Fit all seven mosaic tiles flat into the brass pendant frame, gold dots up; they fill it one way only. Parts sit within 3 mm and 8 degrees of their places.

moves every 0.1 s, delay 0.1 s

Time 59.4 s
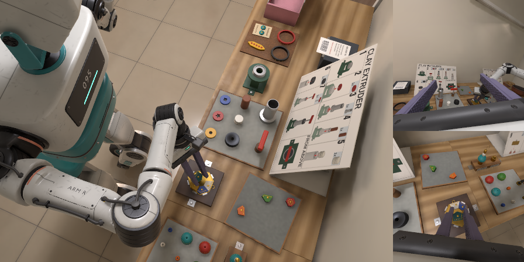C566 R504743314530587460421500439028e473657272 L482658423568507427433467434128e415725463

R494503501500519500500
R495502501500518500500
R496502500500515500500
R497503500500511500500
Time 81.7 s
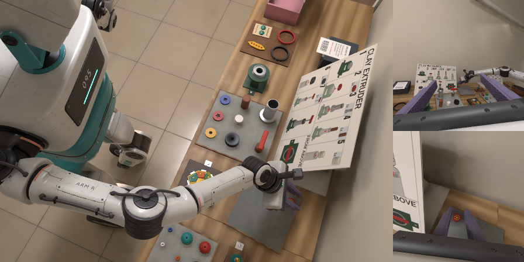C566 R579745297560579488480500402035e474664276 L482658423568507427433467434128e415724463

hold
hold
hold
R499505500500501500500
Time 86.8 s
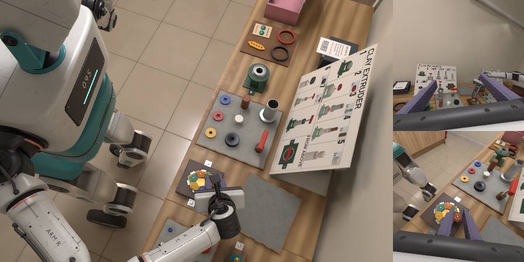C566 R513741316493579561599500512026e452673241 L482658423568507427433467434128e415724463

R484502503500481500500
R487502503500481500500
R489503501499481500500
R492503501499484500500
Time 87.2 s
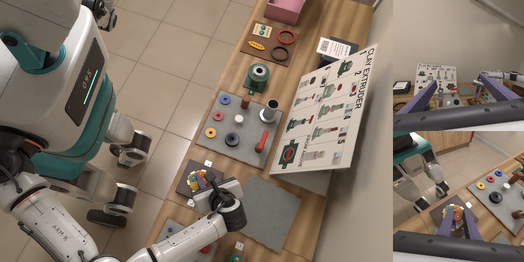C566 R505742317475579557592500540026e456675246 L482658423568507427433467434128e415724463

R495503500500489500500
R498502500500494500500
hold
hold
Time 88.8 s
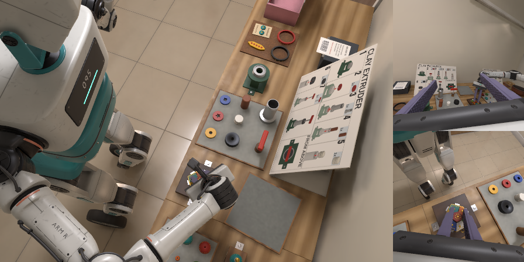C566 R502745318478588542582493557026e457672246 L482658423568507427433467434128e415725463

R501501500507500512500
R501502500505500506500
R501503499
R501502499500500500500
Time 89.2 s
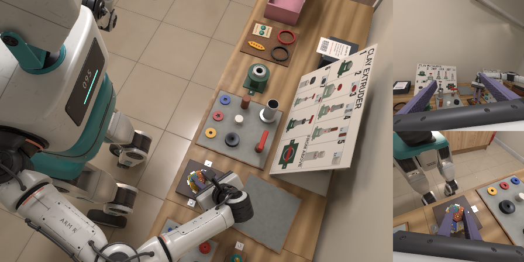C566 R503746317465579551583500556026e460677251 L482658423568507427433467434128e415724463

hold
hold
R500500500
R500500500500500500510
R500500500500500500506
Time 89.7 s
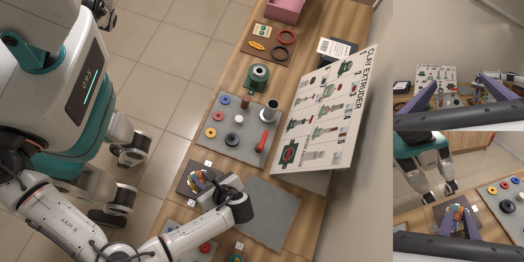C566 R503747317465579551583500556026e460677251 L482658423568507427433467434128e415724463

hold
hold
hold
R500495500
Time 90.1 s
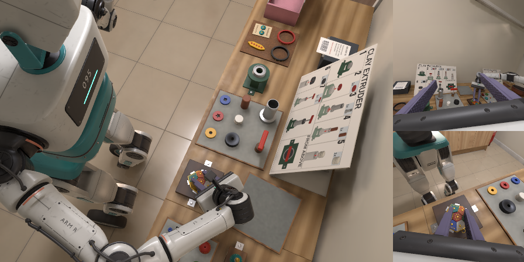C566 R503747317465579551583500556032e460677251 L482658423568507427433467434128e415724463

R500490500
R502483498e501488498
R503477494500500500538
R507470489
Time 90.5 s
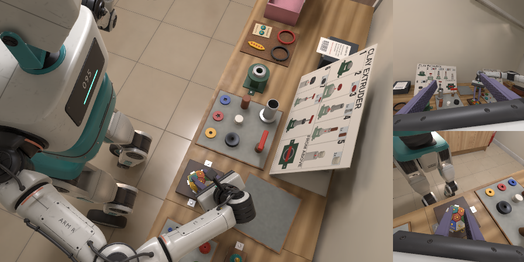C566 R504741316466579551583500556032e460675250 L482658423568507427433467434128e415725463

R511467485
R512471483
R511477484
R508484488
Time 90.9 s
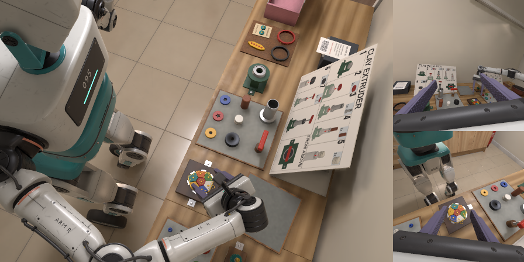C566 R508728310466579551583500556070e461668250 L482658423568507427433467434128e415725463

R505490493
R503495497
hold
hold
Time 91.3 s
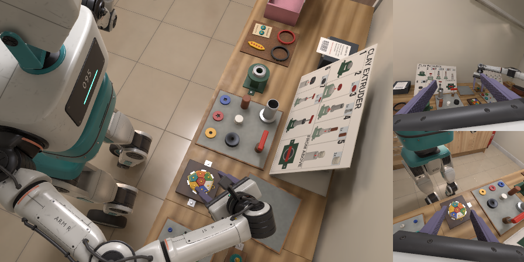C566 R510724307465579551583500556070e461666251 L482658423568507427433467434128e415725463

hold
hold
hold
hold
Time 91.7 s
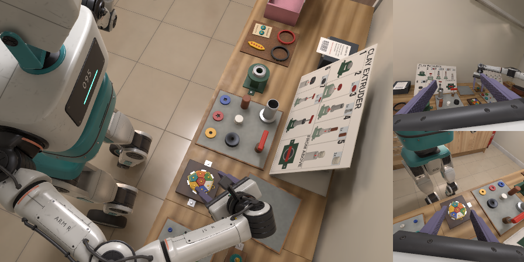C566 R510724307465579551583500556070e462666251 L482658423568507427433467434128e415725463

hold
hold
hold
hold
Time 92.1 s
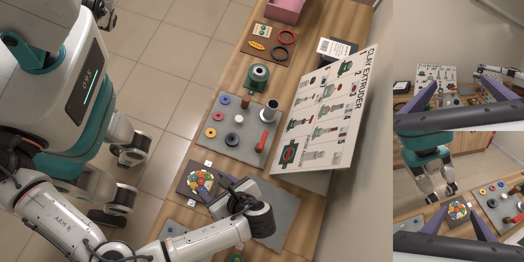C566 R510724307465579551583500556070e462666251 L482658423568507427433467434128e415725463

done
